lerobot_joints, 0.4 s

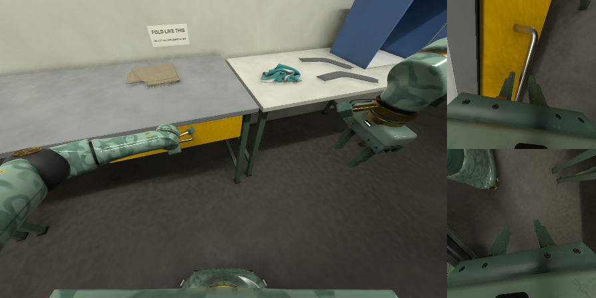R joints 139 68 -125 122 -110 101 -79, 425 -326 965, 0 0 -100, 99 12 0, 50. L joints 77 33 -92 81 51 -74 -165, 660 229 749, 60 18 -78, -75 -22 -62, 28. Torso joints 249. Base. Head 0 50. Camera 182 0 1278, 64 0 -77, 0 -100 0
{"right_j1.pos": 139.3, "right_j2.pos": 68.2, "right_j3.pos": -124.5, "right_j4.pos": 121.6, "right_j5.pos": -109.8, "right_j6.pos": 101.1, "right_j7.pos": -79.4, "right_grip.pos": 46, "left_j1.pos": 77.2, "left_j2.pos": 32.8, "left_j3.pos": -92.1, "left_j4.pos": 80.9, "left_j5.pos": 51.0, "left_j6.pos": -73.6, "left_j7.pos": -164.7, "left_grip.pos": 25, "t1.pos": 248.6, "forward.pos": 0.0, "left.pos": 0.0, "turn_left.pos": 0.0, "pan.pos": 0.0, "tilt.pos": 50.3}

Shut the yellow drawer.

{"right_j1.pos": 139.3, "right_j2.pos": 68.2, "right_j3.pos": -124.5, "right_j4.pos": 121.6, "right_j5.pos": -109.8, "right_j6.pos": 101.1, "right_j7.pos": -79.4, "right_grip.pos": 46, "left_j1.pos": 78.7, "left_j2.pos": 35.9, "left_j3.pos": -91.4, "left_j4.pos": 89.8, "left_j5.pos": 53.9, "left_j6.pos": -80.8, "left_j7.pos": -160.6, "left_grip.pos": 25, "t1.pos": 248.6, "forward.pos": -0.1, "left.pos": 0.0, "turn_left.pos": 0.0, "pan.pos": 0.1, "tilt.pos": 50.3}
